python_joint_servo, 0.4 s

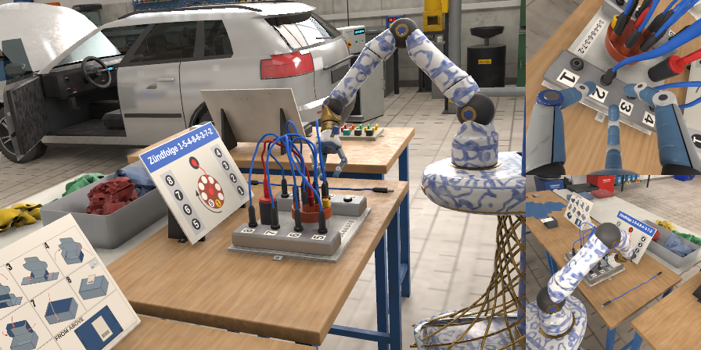R joints 37 38 28 107 39 45 -26, 538 52 944, 17 67 -72, 95 -30 -5, 40, tips 0 -37 146, 23 12 146, -18 11 146. Torso joints 542. Base. Camera 550 1780 1496, 10 -95 -30, -99 -8 -9
arm.servo_j([0.647, 0.665, 0.495, 1.870, 0.688, 0.789, -0.450])
arm.gripper.move(0.040)
arm.move_thumb(0.000, -0.037, 0.146)
arm.move_index(0.023, 0.012, 0.146)
arm.move_middle(-0.018, 0.011, 0.146)
torso.move(0.542)
base.move(0.000, 0.000, 0.000)

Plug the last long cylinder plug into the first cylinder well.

arm.servo_j([0.536, 0.429, 0.292, 2.030, 0.703, 0.665, 0.120])
arm.gripper.move(0.045)
arm.move_thumb(0.000, -0.033, 0.147)
arm.move_index(0.025, 0.015, 0.146)
arm.move_middle(-0.025, 0.015, 0.147)
